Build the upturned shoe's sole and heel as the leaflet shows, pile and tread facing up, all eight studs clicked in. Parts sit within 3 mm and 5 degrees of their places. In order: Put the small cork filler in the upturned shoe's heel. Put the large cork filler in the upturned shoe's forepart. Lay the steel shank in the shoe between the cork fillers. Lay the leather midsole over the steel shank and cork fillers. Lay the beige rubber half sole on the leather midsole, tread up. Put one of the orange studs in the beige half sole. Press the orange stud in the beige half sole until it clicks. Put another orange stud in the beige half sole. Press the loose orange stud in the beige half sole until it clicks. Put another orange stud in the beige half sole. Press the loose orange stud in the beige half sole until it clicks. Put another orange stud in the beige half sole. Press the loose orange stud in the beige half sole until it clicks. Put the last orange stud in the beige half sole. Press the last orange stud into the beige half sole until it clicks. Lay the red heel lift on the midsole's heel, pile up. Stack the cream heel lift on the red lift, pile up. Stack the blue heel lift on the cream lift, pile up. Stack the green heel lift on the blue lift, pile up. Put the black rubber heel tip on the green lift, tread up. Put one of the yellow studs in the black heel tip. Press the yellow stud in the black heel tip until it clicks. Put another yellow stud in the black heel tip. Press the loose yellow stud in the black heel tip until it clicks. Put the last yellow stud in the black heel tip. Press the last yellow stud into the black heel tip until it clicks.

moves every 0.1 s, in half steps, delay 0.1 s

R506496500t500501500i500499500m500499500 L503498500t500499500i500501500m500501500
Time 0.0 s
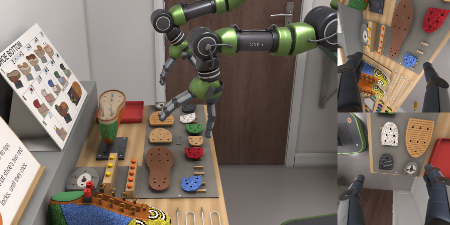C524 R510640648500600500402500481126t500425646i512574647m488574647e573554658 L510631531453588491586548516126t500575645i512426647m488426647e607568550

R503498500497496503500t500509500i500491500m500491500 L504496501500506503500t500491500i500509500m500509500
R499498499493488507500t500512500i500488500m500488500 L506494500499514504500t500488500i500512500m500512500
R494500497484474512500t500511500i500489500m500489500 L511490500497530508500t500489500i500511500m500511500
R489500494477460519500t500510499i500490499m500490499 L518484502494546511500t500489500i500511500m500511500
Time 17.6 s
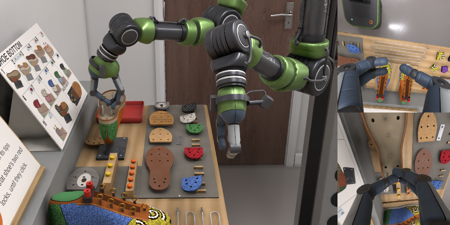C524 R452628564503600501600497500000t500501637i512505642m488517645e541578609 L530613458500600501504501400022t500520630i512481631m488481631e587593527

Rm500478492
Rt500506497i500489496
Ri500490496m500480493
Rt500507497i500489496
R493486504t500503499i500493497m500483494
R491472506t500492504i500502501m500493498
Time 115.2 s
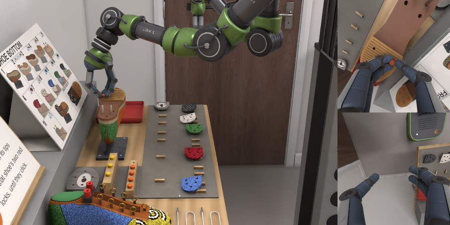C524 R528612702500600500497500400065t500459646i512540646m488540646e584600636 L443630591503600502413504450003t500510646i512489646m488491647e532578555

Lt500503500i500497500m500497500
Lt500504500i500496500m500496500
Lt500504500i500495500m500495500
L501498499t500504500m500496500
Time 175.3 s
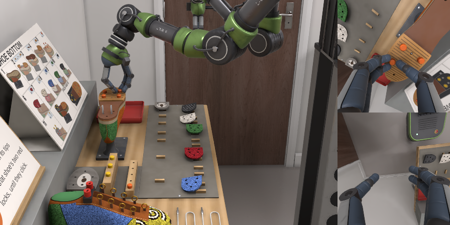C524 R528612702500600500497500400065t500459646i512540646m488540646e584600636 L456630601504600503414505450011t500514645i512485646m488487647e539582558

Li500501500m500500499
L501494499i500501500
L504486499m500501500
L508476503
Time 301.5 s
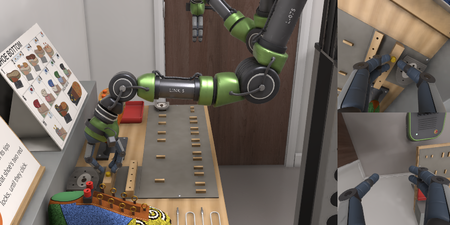C524 R527613702500600500498500400065t500459645i512541647m488540647e583600636 L455655515504600502407504463015t500516646i512484647m488485647e556596524

L501516499
hold
hold
hold
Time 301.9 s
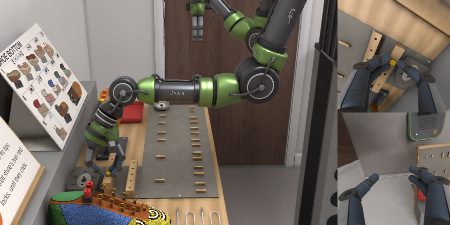C524 R527613702500600500498500400065t500459645i512541647m488540647e583600636 L455658515504600502407504463015t500516646i512484647m488485646e555596524

hold
Lt500495500i500506500m500504501
hold
Lt500495500i500506499m500505500
Lt500495500i500502500m500506500
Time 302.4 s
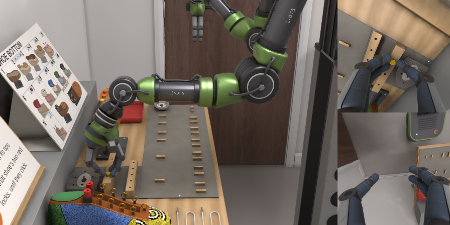C524 R527613702500600500498500400065t500459645i512541647m488540647e583600636 L455657515504600502407504463010t500513646i512487647m488485647e555596524

Lt500497500i500501499m500507499
Lt500500499
Lt500500499m500506499
Lm500506499
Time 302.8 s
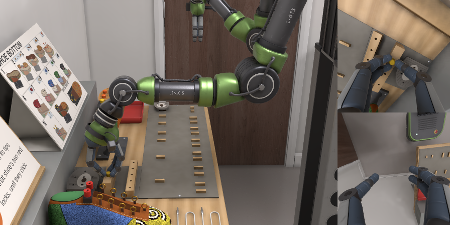C524 R527613702500600500498500400065t500459645i512541647m488540647e583600636 L455657515504600502407504463006t500511646i512487647m488489647e555596524

Lm500506500
Lt500498499i500503499m500501499
Lt500496499i500504499m500502499
hold
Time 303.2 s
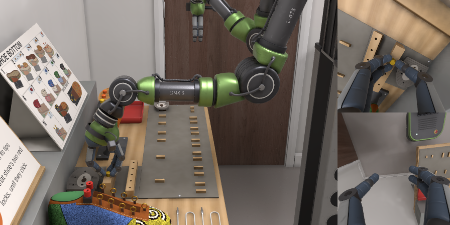C524 R527613703500600500498500400065t500459645i512541647m488540647e583600636 L455657515504600502407504463005t500512645i512488647m488491647e555596524

L501502499t500496499m500503499
L503498500
L503492500
L503484500
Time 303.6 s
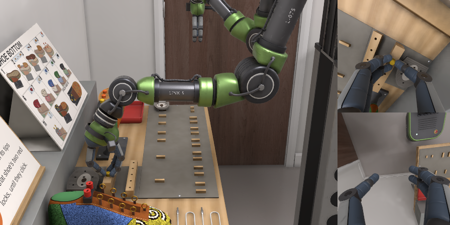C524 R527613702500600500498500400065t500459645i512541647m488540647e583600636 L455657515504600502407504463004t500511645i512488647m488491647e555596524

L503480500i500503499
hold
hold
L501496499
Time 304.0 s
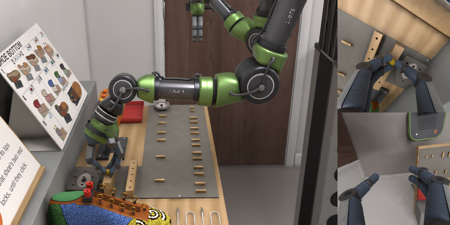C524 R527613702500600500498500400065t500459645i512541647m488540647e583600636 L455655515504600502407504463004t500511645i512489647m488491647e556596524

hold
hold
L501480499
L503460500
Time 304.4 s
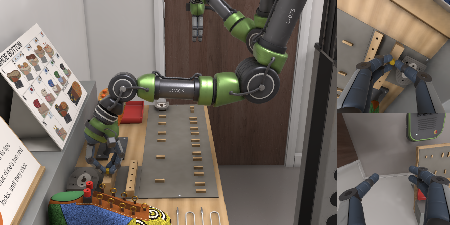C524 R527613702500600500498500400065t500459645i512541647m488540647e583600636 L455655515504600502407504463004t500511645i512489647m488491647e556596524

L503440500
L504428499
L501406499
L501386499
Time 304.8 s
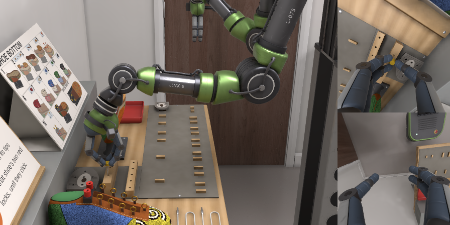C524 R527613702500600500498500400065t500459645i512541647m488540647e583600636 L455647515504600502407504463004t500511645i512489647m488491647e556596524

L501366499
L503358500
L504356513
L502364531501498499500
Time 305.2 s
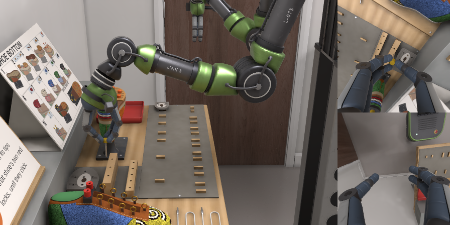C524 R527613702500600500498500400065t500459645i512541647m488540647e583600636 L455628514503600502407504463004t500511645i512489647m488491647e553595524

L503390567501492499500
L501420599501488499500
L502454626499484499500
L502478640499482499500
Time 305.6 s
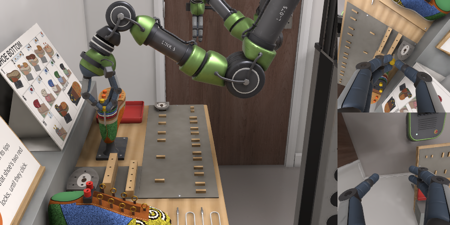C524 R527613702500600500498500400065t500459645i512541647m488540647e583600636 L455609523503600502409504460004t500511645i512489647m488491647e546592526

L503492644500482500500
L503498647500482500500
L503502644501482499500
L502506634501482499500
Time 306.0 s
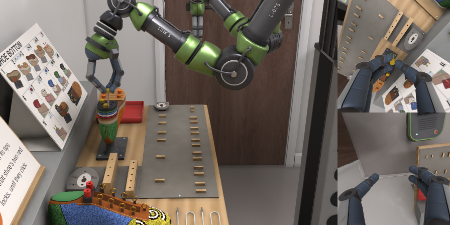C524 R527613703500600500498500400065t500459645i512541647m488540647e583600636 L455607545504600502413504451004t500511645i512489647m488491647e543590535

L504518605503486500500
L503528569501490501500
L504526535
hold
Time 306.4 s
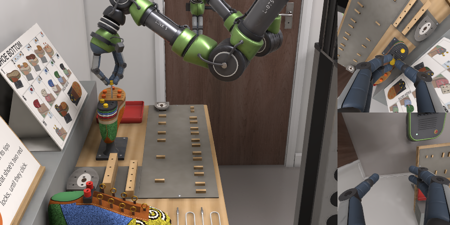C524 R527613703500600500498500400065t500459645i512541647m488540647e583600636 L455609564504600503417505444004t500511645i512489647m488491647e541588543

hold
hold
hold
hold
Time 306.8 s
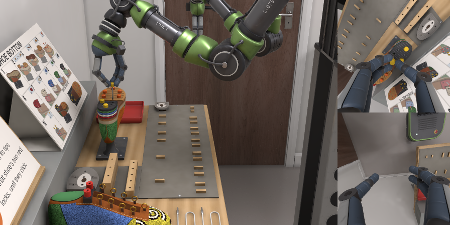C524 R527613702500600500498500400065t500459645i512541647m488540647e583600636 L455611566503600503418504443004t500511645i512489647m488491647e541588543

L501502499
L501504499
L501506499
L501506499
L501506499
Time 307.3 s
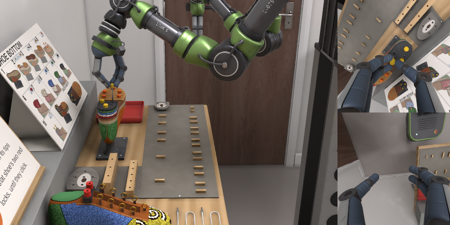C524 R527613703500600500498500400065t500459645i512541647m488540647e583600636 L455612566503600503418504443004t500511645i512489647m488491647e541588543

L501508499
L503508497
L503510497
hold
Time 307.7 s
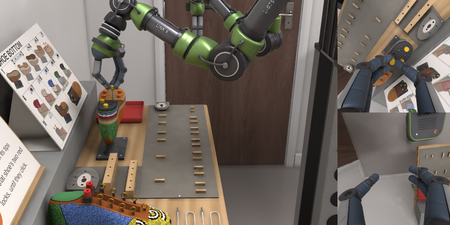C524 R527613703500600500498500400065t500459645i512541647m488540647e583600636 L455613566503600503418504443004t500511645i512489647m488491647e541588543

hold
hold
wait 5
L503508497
L501518496
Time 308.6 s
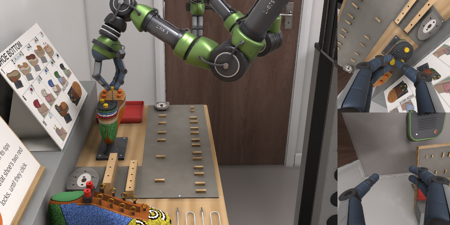C524 R527613703500600500498500400065t500459645i512541647m488540647e583600636 L455614566503600503418504443004t500511645i512489647m488491647e542588543

L501526496
L500528497
L501530499
L501530499
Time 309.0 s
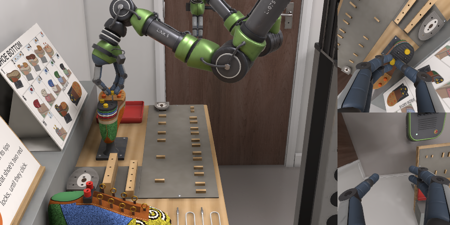C524 R527613703500600500498500400065t500459645i512541647m488540647e583600636 L454618566504600503418505443004t500511645i512489647m488491647e543589542

L501530499500500500500
L501528499
L501520499
hold
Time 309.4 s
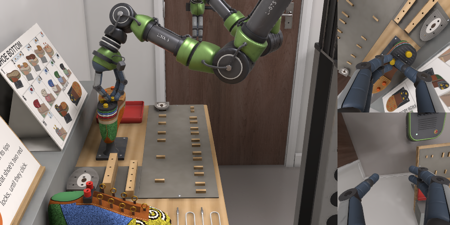C524 R527613703500600500498500400065t500459645i512541647m488540647e583600636 L454623566504600503418505443004t500511645i512489647m488491647e544589542

Li500504498m500502499
hold
hold
Lt500498499i500501500m500501500
Lt500499500i500499500m500500501
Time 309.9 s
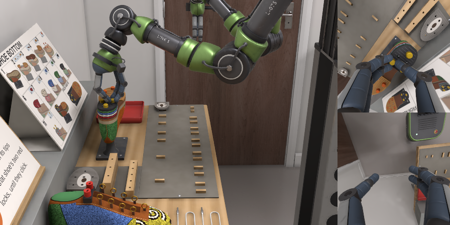C524 R527613703500600500498500400065t500459645i512541647m488540647e583600636 L454624566504600503418505443003t500511645i512490646m488491646e544590542

Lt500502500i500498500m500498500
Lt500503500i500497500m500497500
Lt500504500i500496500m500496500
Lt500504500i500496500m500496500
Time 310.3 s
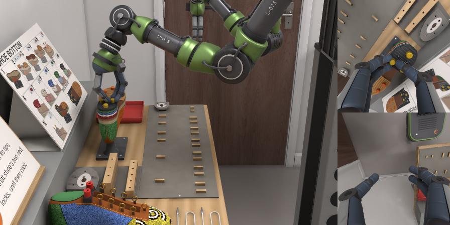C524 R527613703500600500498500400065t500459645i512541647m488540647e583600636 L454624566504600503418505443008t500513645i512487646m488489647e544590542

Lm500497500
Lt500503500i500499500
L503498497
L503494497t500502500
L504486499
L506476503
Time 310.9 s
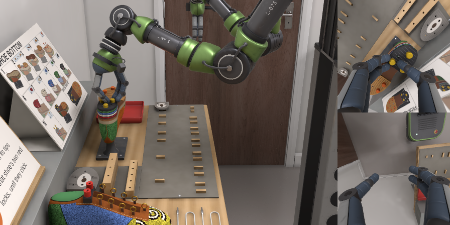C524 R527613703500600500498500400065t500459645i512541647m488540647e583600636 L454624566504600503418505443015t500517645i512484646m488485647e544590542

L514472509t500499500
L524478516t500499500m500499500
L528490517
L522502512
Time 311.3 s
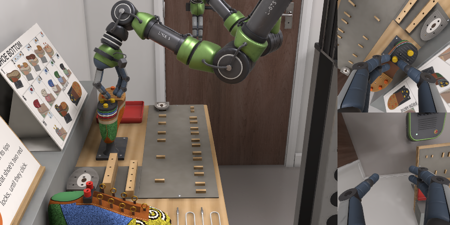C524 R527613703500600500498500400065t500459645i512541647m488540647e583600636 L456621567503600503418504443015t500517645i512484646m488485647e544590543

L513510504
L506516500
L503518497
L501522499
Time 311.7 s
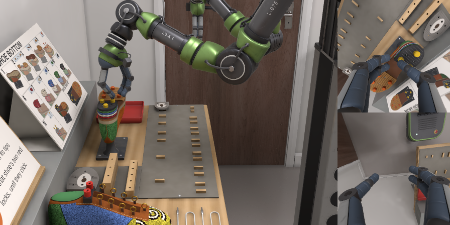C524 R527613703500600500498500400065t500459645i512541647m488540647e583600636 L458621569503600503418504443015t500516645i512484646m488484647e546590543

L504524499
Lt500503502
L506512500
L506498500t500504503
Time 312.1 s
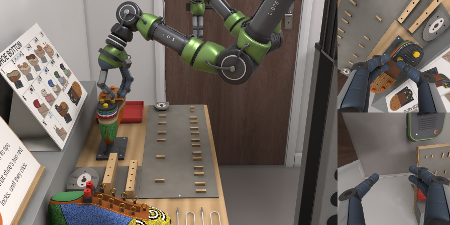C524 R527613702500600500498500400065t500459645i512541647m488540647e583600636 L458622569502600502418503443013t500514644i512484646m488484647e546590543

L501490496t500504503
L493488490t500504503
L485490484t500504502
L479496481t500502500
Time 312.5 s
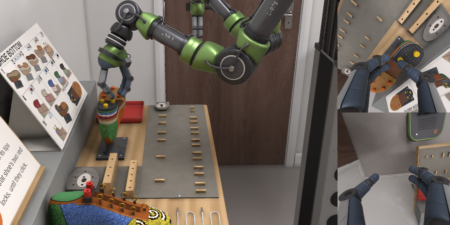C524 R527613703500600500498500400065t500459645i512541647m488540647e583601636 L458621569503600502418504443015t500517646i512484646m488484647e546590543

L482506484t500499499
L489522488
L496526493t500498499
L500520497
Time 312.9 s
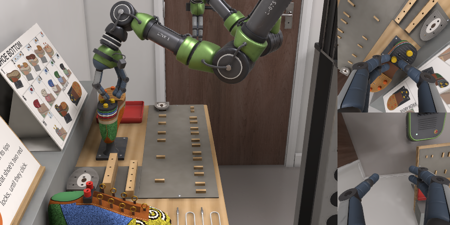C524 R527613703500600500498500400065t500459645i512541647m488540647e583600636 L455622566504600503418505443016t500518646i512484646m488484647e544589542

hold
hold
hold
Lt500495500i500504500m500505500
hold
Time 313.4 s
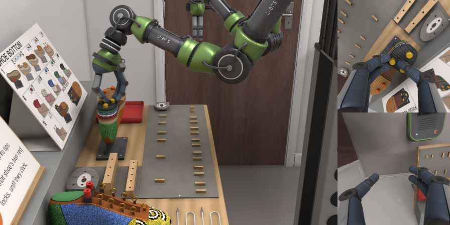C524 R527613703500600500498500400065t500459645i512541647m488540647e583600636 L454624566503600503418504443015t500517645i512484646m488484647e544590542

Lt500495500i500505500m500506500
Lt500494500i500505500m500506500
Lt500494500i500501500m500506500
Lt500494500i500499500m500501500
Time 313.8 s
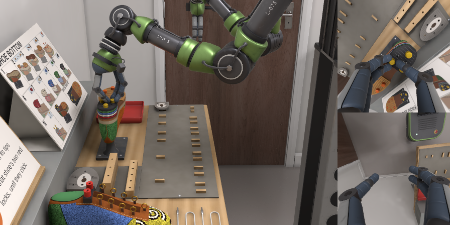C524 R527613702500600500498500400065t500459645i512541647m488540647e583600636 L454624566503600503418504443007t500513646i512488647m488489647e544590542

Lt500498499i500502499m500502499
Lt500495497i500505498m500504497
L504502499m500505498
L504500499i500505499m500505498
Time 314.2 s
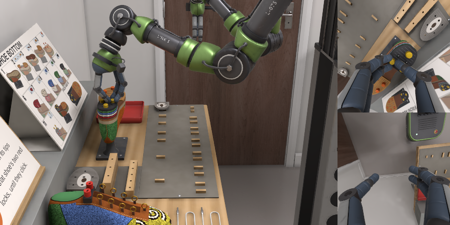C524 R527613702500600500498500400065t500459645i512541647m488540647e583600636 L454624566503600503418504443003t500510645i512489646m488491647e544590542

L504496499i500504499
L504494499
hold
hold
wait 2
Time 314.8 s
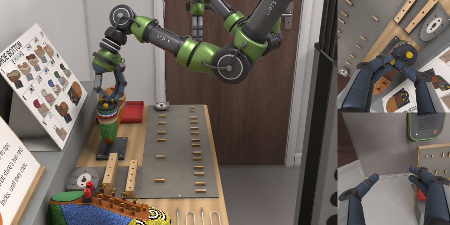C524 R527613703500600500498500400065t500459645i512541647m488540647e583600636 L454624566504600503418505443001t500510645i512491646m488493646e544590542

Lt500497499i500501500
hold
Lm500501500
Lt500503500i500495500m500495500
L501498499t500512501i500487501m500485501
Lt500518501i500481501m500480501
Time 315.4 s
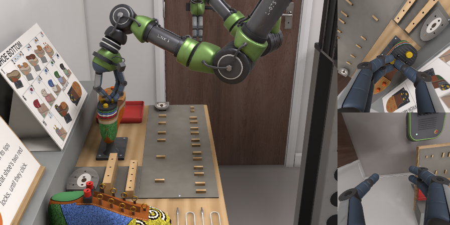C524 R527613703500600500498500400065t500459645i512541647m488540647e583600636 L454624566504600503418505443000t500510645i512492646m488494646e544589542

L501498499t500517501m500482501
Lt500510500i500490500
hold
hold
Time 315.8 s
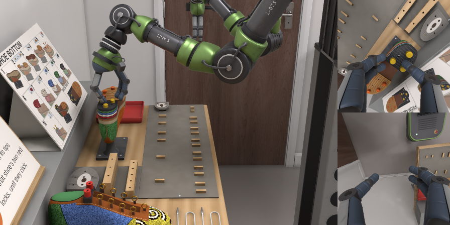C524 R527613703500600500498500400065t500459645i512541647m488540647e583600636 L454624566504600503418505443036t500528646i512474647m488474647e544589542

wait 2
L504494496
L514474492500496500500
L529456484500492500500
L560456464499482501500
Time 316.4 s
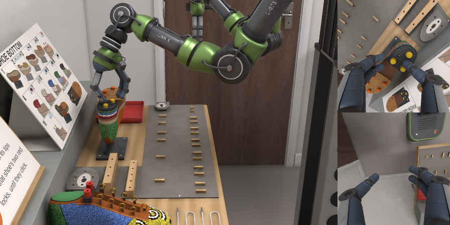C524 R527613703500600500498500400065t500459645i512541647m488540647e583600636 L455622566504600503418505442039t500529646i512472647m488472647e544590542

L591474445499474501500
L614490431497468503500
L623498423497466503500
L619498413496468501500
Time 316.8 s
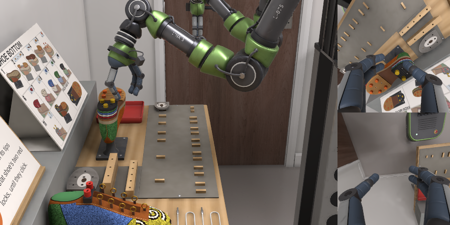C524 R527613703500600500498500400065t500459645i512541647m488540647e583600636 L468617558502600502427503432039t500529646i512472647m488472647e552594538

L609498400497470500500
L594496387497474500500
L579492377499480499500
L566488370499484499500
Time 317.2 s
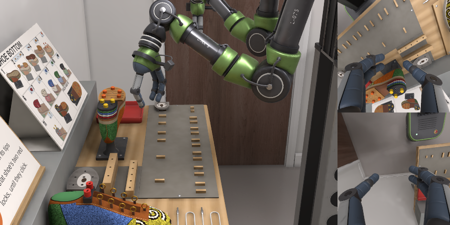C524 R527613703500600500498500400065t500459645i512541647m488540647e583600636 L485617542500600501439501421039t500529646i512472647m488472647e568599531

L556486365499486499500
L553486362497488500500
L552486364497488500500
L550486365497490500500
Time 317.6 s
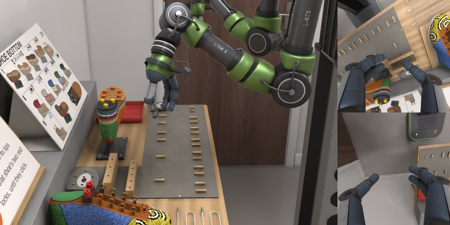C524 R527613702500600500498500400065t500459645i512541647m488540647e583600636 L494615521501600501445502416039t500529646i512472647m488472647e578600526

L547486371499490501500
L540488392499492501500
L531490417497494500500
L521494449497496500500
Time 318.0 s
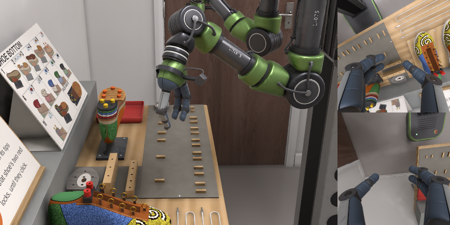C524 R527613702500600500498500400065t500459645i512541647m488540647e583600636 L501613502500600501449501414039t500529646i512472647m488472647e584600525

hold
hold
hold
hold
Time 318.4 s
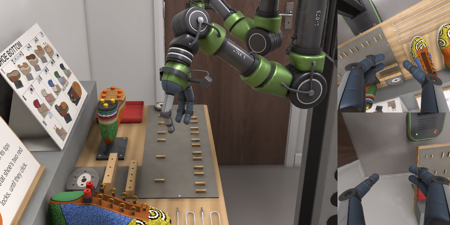C524 R527613702500600500498500400065t500459645i512541647m488540647e583600636 L503613497500600501451501413039t500529646i512472647m488472647e585600525

hold
hold
hold
hold
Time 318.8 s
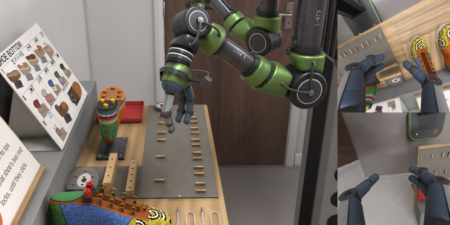C524 R527613702500600500498500400065t500459645i512541647m488540647e583600636 L503613497500600500451500413039t500529646i512472647m488472647e585600525

hold
hold
hold
hold
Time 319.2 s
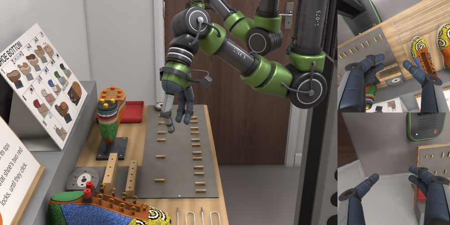C524 R527613702500600500498500400065t500459645i512541647m488540647e583600636 L503613497500600500451500413039t500529646i512472647m488472647e585600525

done
